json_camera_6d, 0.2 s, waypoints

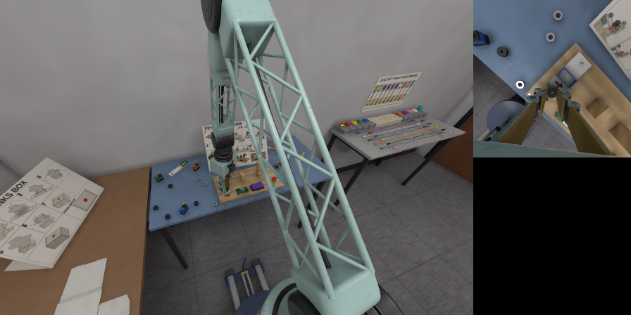R -63 173 972, 0 75 66, 57 -54 62, 26. Base. Camera 826, 0 -75 -66
{"arm": {"position": [-0.063, 0.173, 0.972], "rotation": [-0.822, -0.377, 0.426, 0.569, -0.545, 0.616], "gripper": 0.026}, "base": [0.000, 0.000, 0.000]}

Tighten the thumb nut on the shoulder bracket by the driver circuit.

{"arm": {"position": [-0.063, 0.173, 0.971], "rotation": [-0.815, -0.384, 0.434, 0.579, -0.540, 0.611], "gripper": 0.036}, "base": [0.000, 0.000, 0.000]}
